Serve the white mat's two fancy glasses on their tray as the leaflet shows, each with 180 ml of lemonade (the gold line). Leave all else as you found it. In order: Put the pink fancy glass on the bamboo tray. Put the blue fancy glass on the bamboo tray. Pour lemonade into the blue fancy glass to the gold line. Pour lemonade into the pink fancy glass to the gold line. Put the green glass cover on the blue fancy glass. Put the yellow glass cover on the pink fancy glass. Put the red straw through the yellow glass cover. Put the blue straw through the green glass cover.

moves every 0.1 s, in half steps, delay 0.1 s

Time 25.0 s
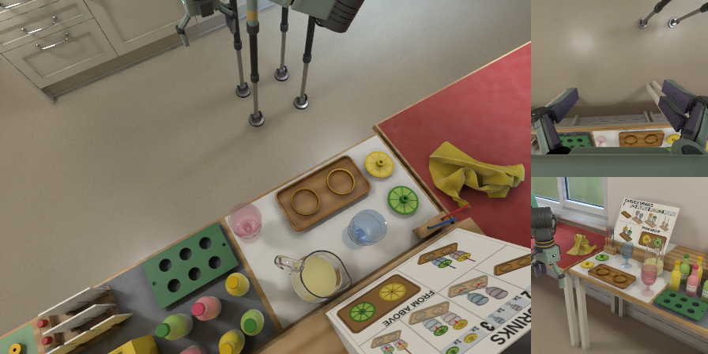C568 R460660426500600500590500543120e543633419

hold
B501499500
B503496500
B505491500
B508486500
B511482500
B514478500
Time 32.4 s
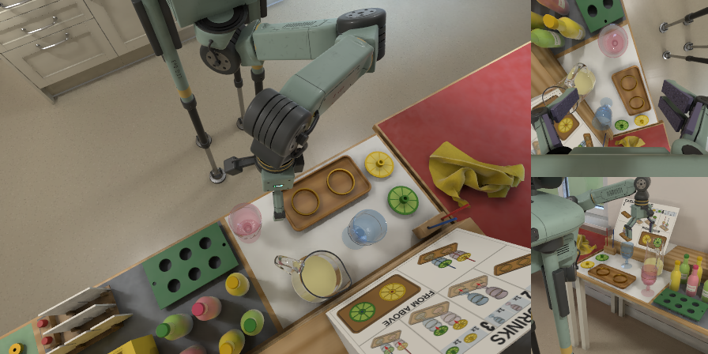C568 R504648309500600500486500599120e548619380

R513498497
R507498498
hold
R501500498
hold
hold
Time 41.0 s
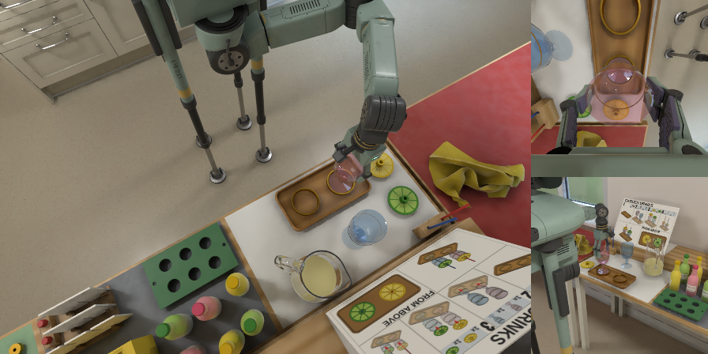C568 R556691340500600500451500587080e559640430

R500502500
hold
hold
R500502500500500500529
hold
hold
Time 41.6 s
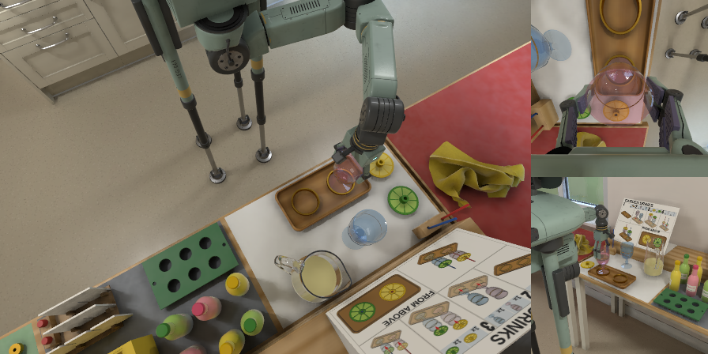C568 R556692340500600500451500587082e559640430

hold
hold
hold
hold
hold
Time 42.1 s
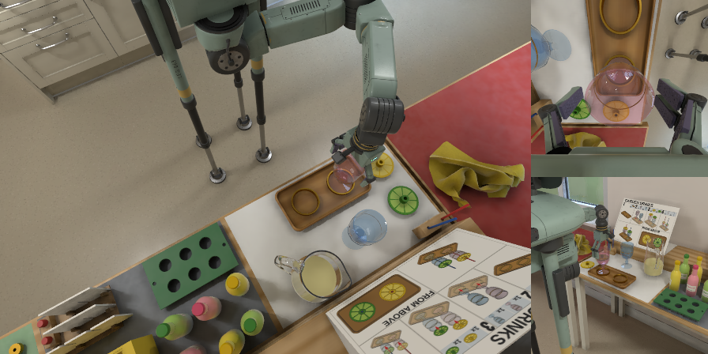C568 R556692340500600500451500587110e559640430

R500494500
R500486500
R500468500
R500448500
R501438496
R503440484
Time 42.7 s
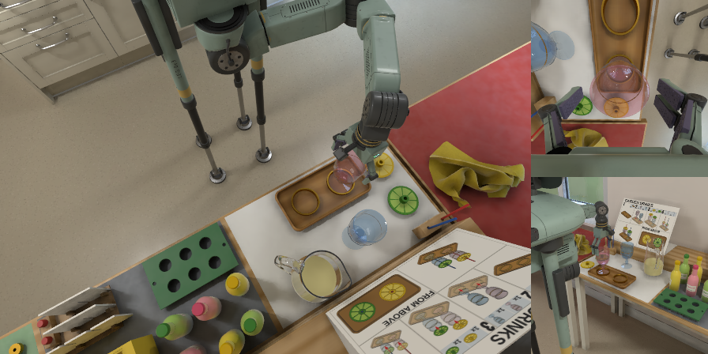C568 R556686340500600500450500587110e559637430

R505456465
R507478441
R511494421500498500500
R514500405
R515502401
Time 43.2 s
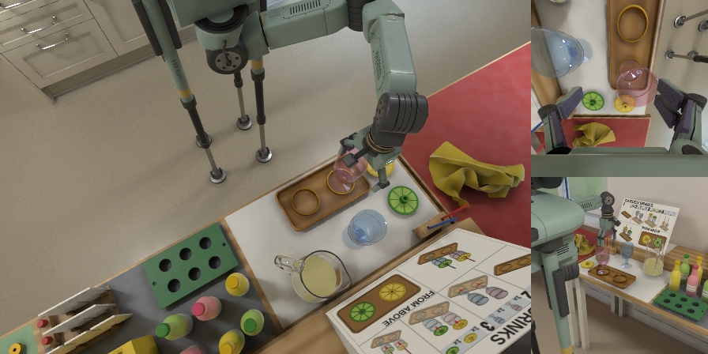C568 R558676329500600500450500587110e559632417

R516504396498498499500
R515504403
R513502415498498499500
R510502438
R508502460497498497500
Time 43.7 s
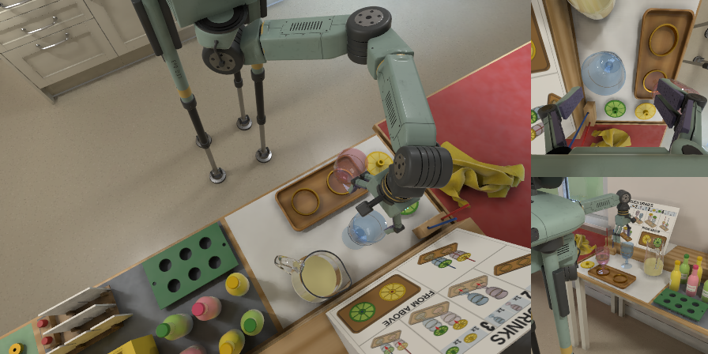C568 R562676304499600501449499586110e557632392

R505502478
R502500491
R501500496
R501500498500500500500
hold
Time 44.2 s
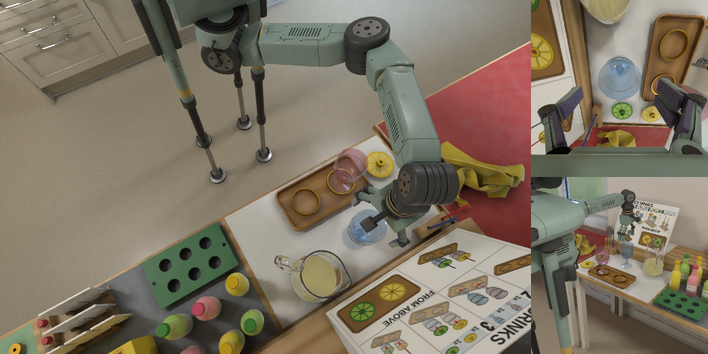C568 R563676298500600500448500585110e555632386

hold
R500508500500500500496
R500520500
R500538500
R500552500
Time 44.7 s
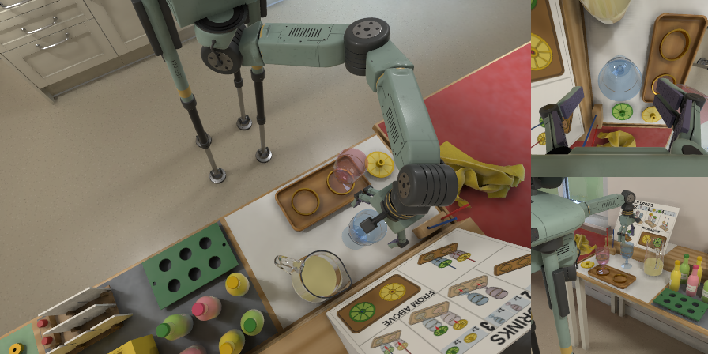C568 R563678298500600500448500585106e555633386

R500558500
R500558500
R500544500
R500526500
R500510500
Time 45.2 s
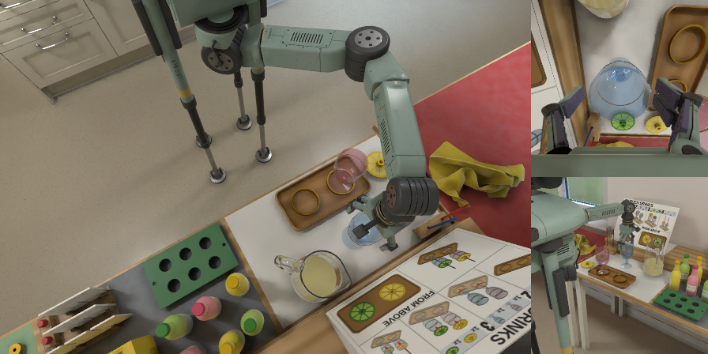C568 R563692298500600500448500585106e557640387

hold
R500500500
hold
R500500500500500500466
hold
hold
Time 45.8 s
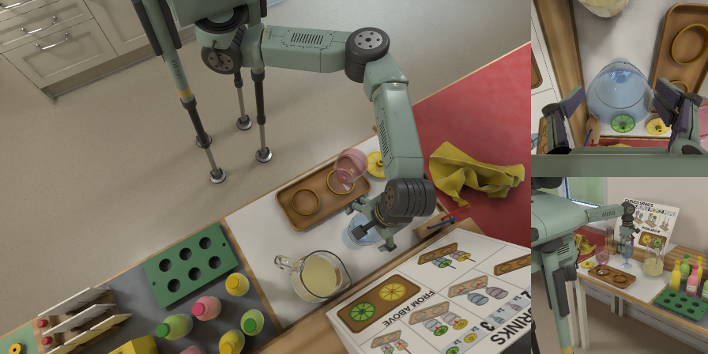C568 R563694298500600500448500585103e557640388

hold
hold
hold
hold
hold
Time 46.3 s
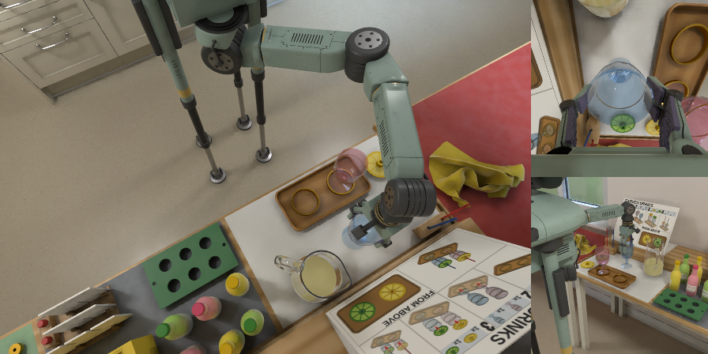C568 R563694298500600500448500585081e557640388

R500498500
R502492501
R500478500
R500456500
R499440502
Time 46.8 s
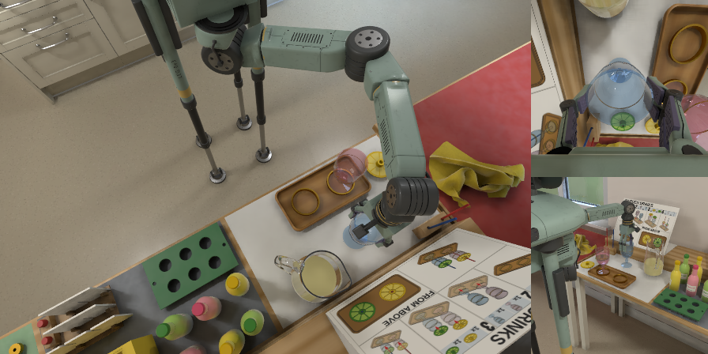C568 R563691298500600500448500585081e557639388

R496434505
R488438508
R475460518
R462484531
R445500545
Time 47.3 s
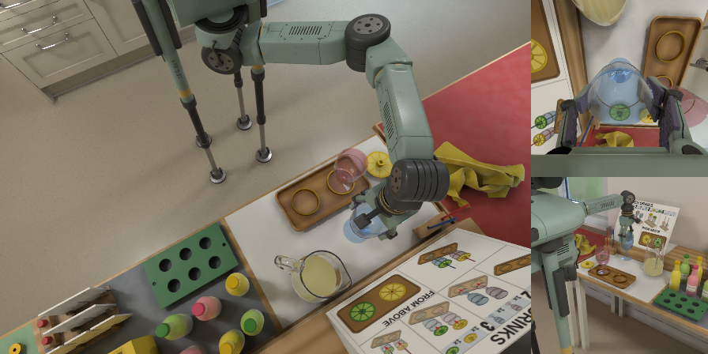C568 R559677301500600500448500585081e556632389

R431504555
R423502561
R421498561
R423494558
R426492555
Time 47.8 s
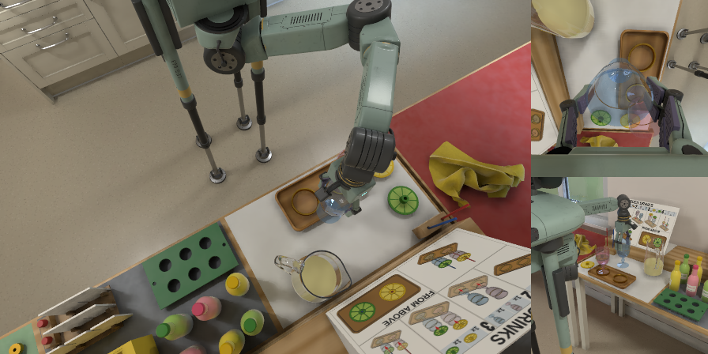C568 R540678315500600499448501585081e558631402

R440494544
R455500533
R475508518
R489512507
R496510502
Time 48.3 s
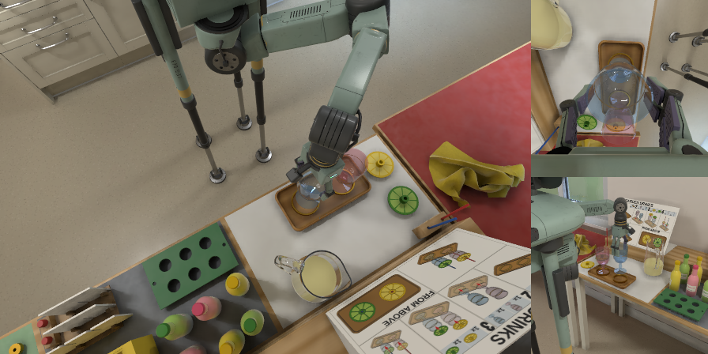C568 R528678324500600500448500585081e558629409

R499504502
hold
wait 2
R500506500
R500516500
R500530500
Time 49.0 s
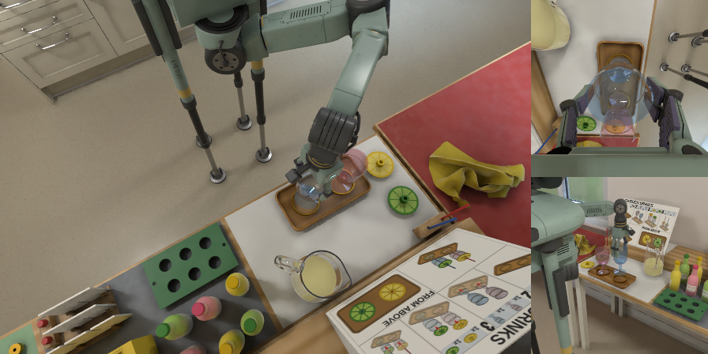C568 R528680324500600500448500585081e558630409

R500540500
R500538500
R500532500
R500522500
R500516500
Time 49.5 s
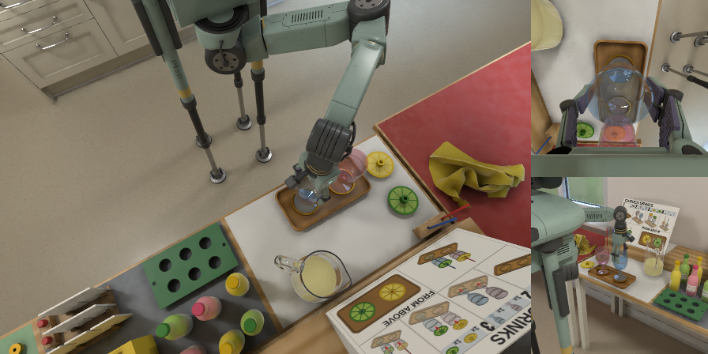C568 R528689324500600500448500585081e560634409

R500508500
hold
hold
R500502500500500500539
hold
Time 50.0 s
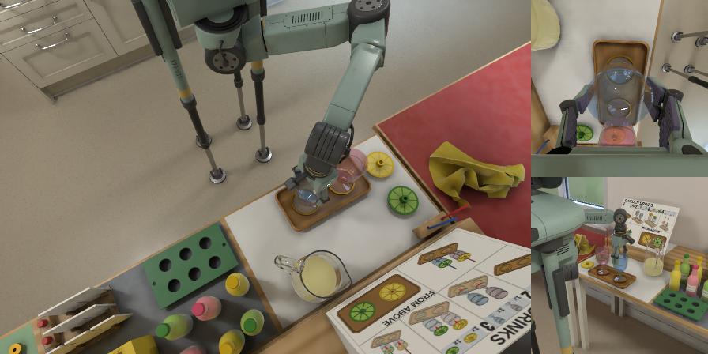C568 R528692324500600500448500585081e560635409

hold
hold
hold
hold
hold
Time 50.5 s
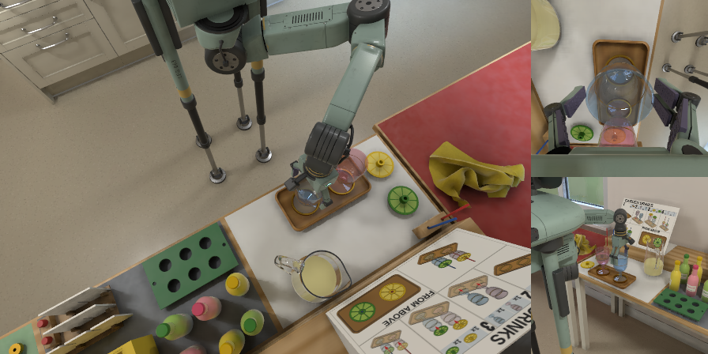C568 R528692324500600500448500585107e560635409

hold
R500494500
R500482500
R500462500
R500440500
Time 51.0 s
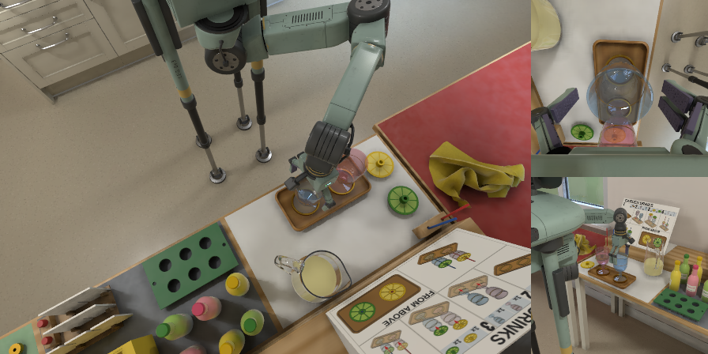C568 R528690324500600500448500585120e560634409

R501432496499498502500
R500442490496494505500
R503462481491490511500
R506478471487486515500
R509490464483482520500
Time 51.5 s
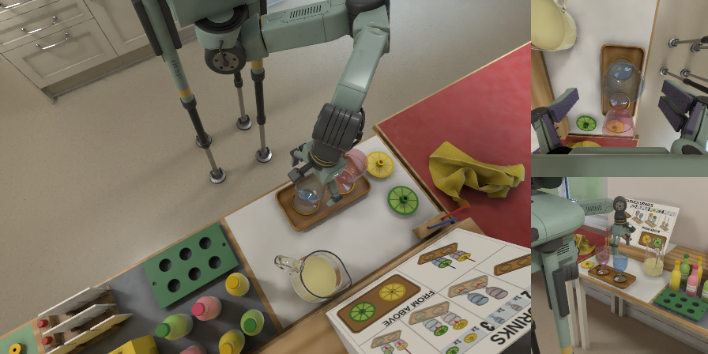C568 R528676322496600496445501583120e558630409

R508494460479480522500
R507494457478478523500
R509494455477478525500
R510498456478480523500
R511504455478480523500
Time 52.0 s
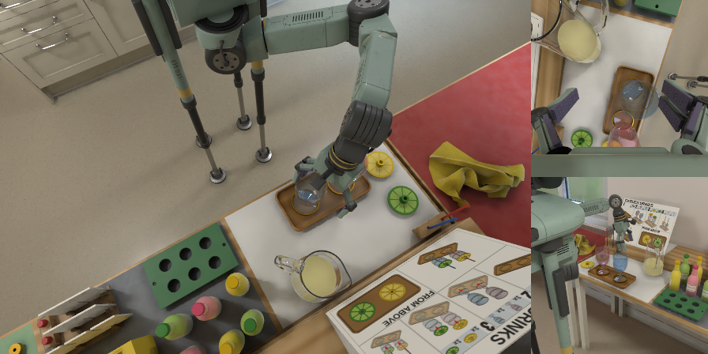C568 R530673312479595476430502571120e561638412

R510508454478478523500
R510512454477478522500
R511516455477478522500
R513520453477478525500
R511522452478478523500
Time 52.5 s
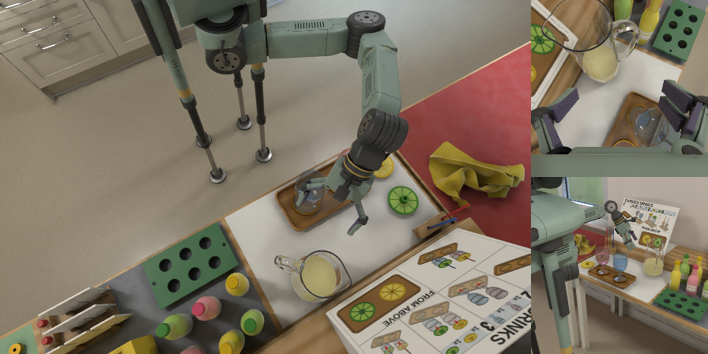C568 R533676299467582453417499556120e562652414

R511526452478478523500
R511524455478480521500
R510522459479482519500
R507516470484484516500
R504510483490488512500
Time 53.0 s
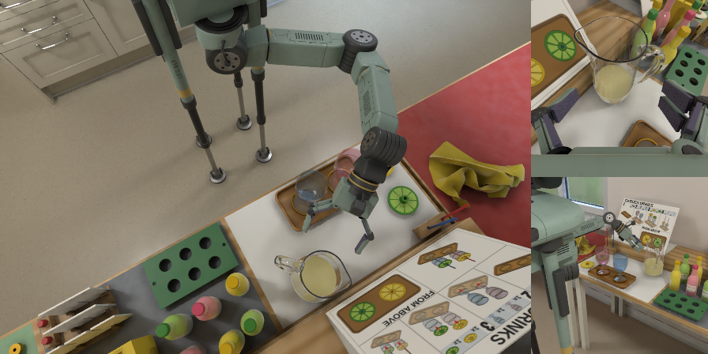C568 R536682287463563432409490541120e562668415

R501504493493494505500
R501502496
R501504496
hold
hold
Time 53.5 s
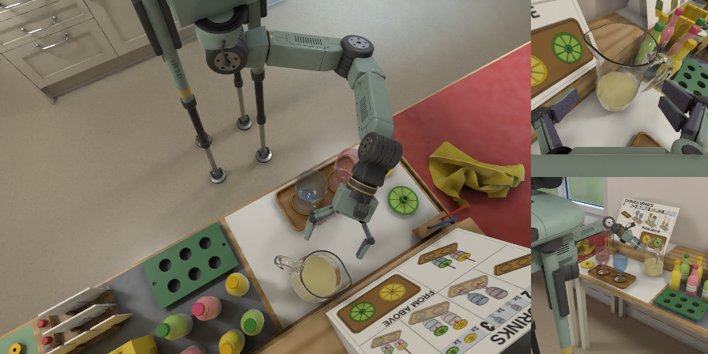C568 R537683284463558427408487536120e561672416

hold
R497504495
R495510488500498500500
R488518477500494500500
R481526469500492500500
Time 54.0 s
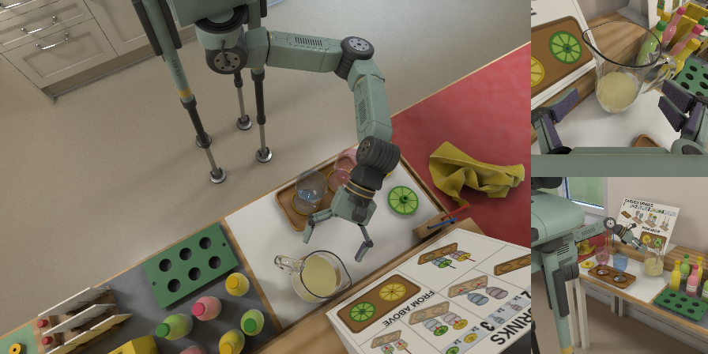C568 R536685282464558427407487535120e561672415

R476532460500494500500
R478534458500496500500
R480534458
R484530463500498500500
R488522474
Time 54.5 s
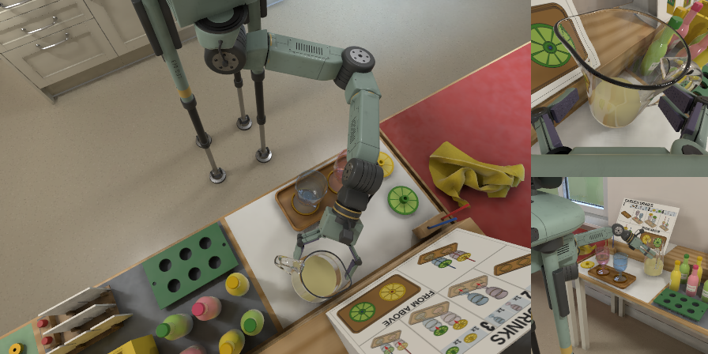C568 R531693272467558425406487532120e561673407

R493512484
R498504493
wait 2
R500500500
R500500500500500500470
hold
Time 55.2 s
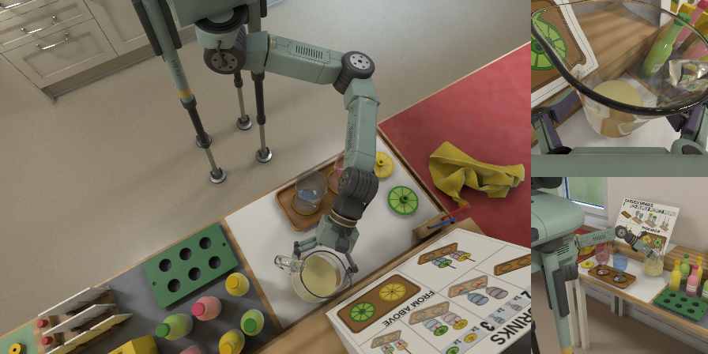C568 R529696269467558425406487531120e560674403

hold
hold
hold
hold
hold
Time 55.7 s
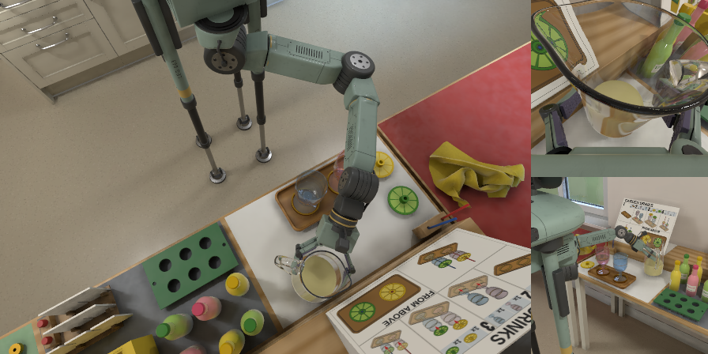C568 R530696269467558425406487531108e560674403

hold
hold
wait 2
R498496499
R498488499
R498474499
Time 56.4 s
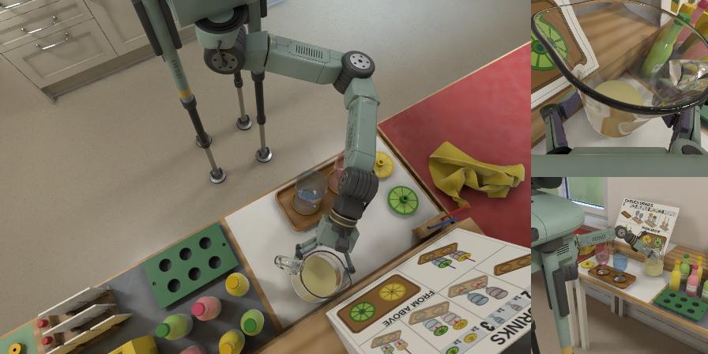C568 R530696269468558425406487531108e560674403

R498458499
R502444501
R503442505
R502456504
R500472503
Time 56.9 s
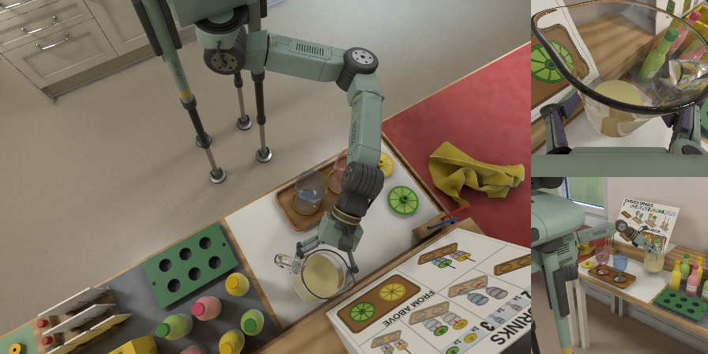C568 R529687269468559426406487531107e561669402

R499484502
hold
hold
hold
hold
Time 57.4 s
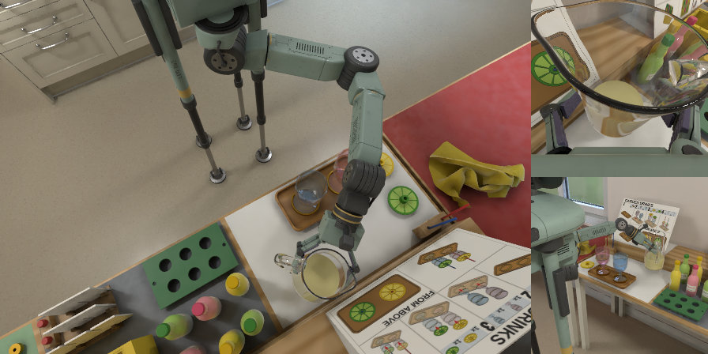C568 R529685268468558426406487531107e561668402

hold
R502490504497500503500
R501488506
hold
R499492504500500500500
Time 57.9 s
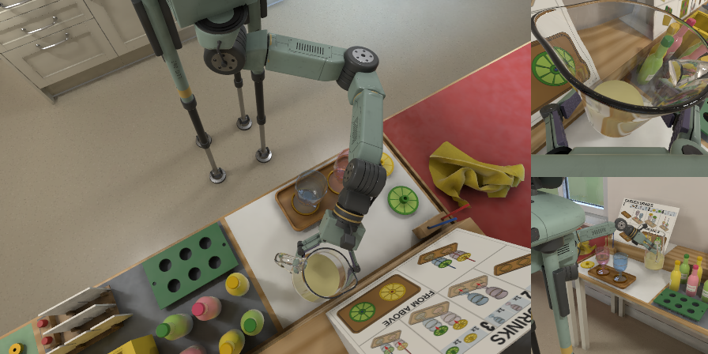C568 R529684269467558425406486531107e561668402

R500492503
hold
R499488504
R495484509499500504500
R488478521501500508500
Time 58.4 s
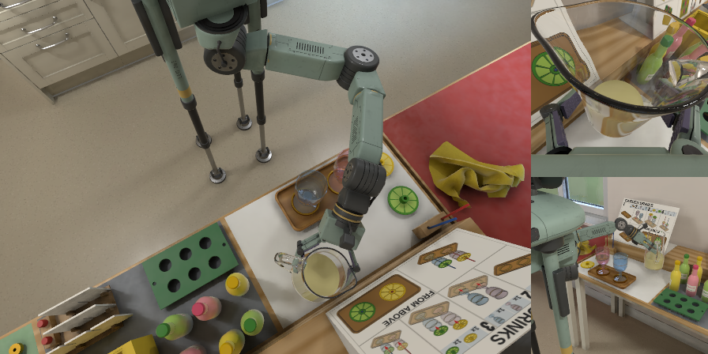C568 R529684269467558426406487531107e561668402

R476474535504502514500
R465470552507502519500
R460466563511502525500
R457462574511502527500
R455464580510502529500
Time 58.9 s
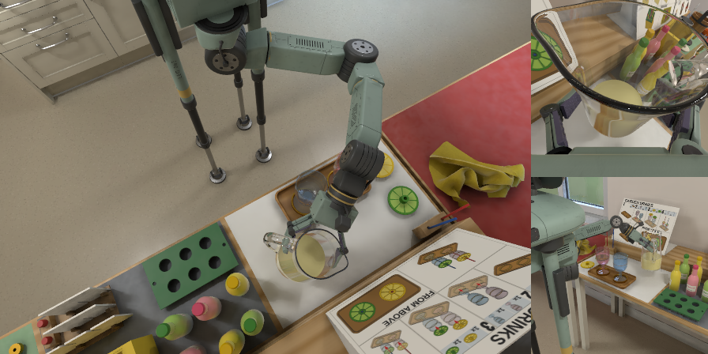C568 R521678281457557430410470531107e562668408

R454466587511502530500
R456468591511502530500
R459472596511502530500
R462474596513502531500
R463476602514502533500
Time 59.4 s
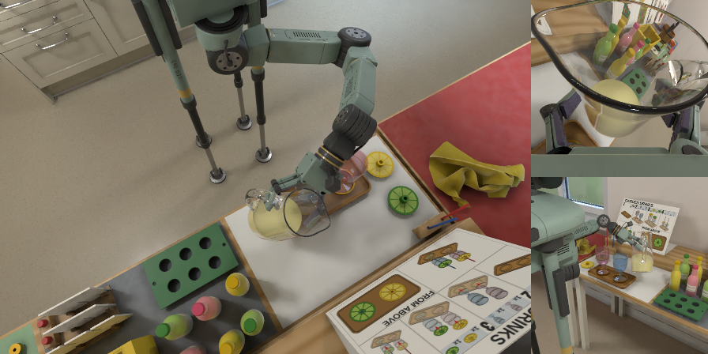C568 R510671304443551436421445527107e560672424

R464476600513500531500
R464478600513500531500
R466478597513502531500
R472484584513502529500
R479492566511502527500
